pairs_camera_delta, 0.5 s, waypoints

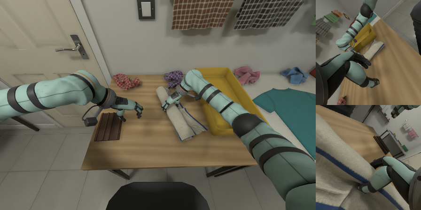R 74 21 649, 0 62 78, -94 26 -20, 51, tips 13 10 104, 18 73 105, 4 74 105. L -103 49 448, 0 62 78, -94 27 -22, 43, tips 13 -11 105, 18 -67 106, 3 -67 106. Base. Head 0 43. Camera 542, 0 -62 -78

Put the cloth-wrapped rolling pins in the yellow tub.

R: position x=+0 y=-14 z=-18 rotation rx=-0.1 ry=+0.0 rz=+0.0 grip=-15 thumb thumb_x=+1 thumb_y=+20 thumb_z=-3 index index_x=+0 index_y=-14 index_z=-1 middle middle_x=+0 middle_y=-8 middle_z=-1 | L: position x=+0 y=+0 z=+0 grip=-1 thumb thumb_x=+0 thumb_y=+0 thumb_z=+0 index index_x=+0 index_y=+0 index_z=+0 middle middle_x=+0 middle_y=+0 middle_z=+0 | base forward=+0 left=+0 turn_left=+0.0
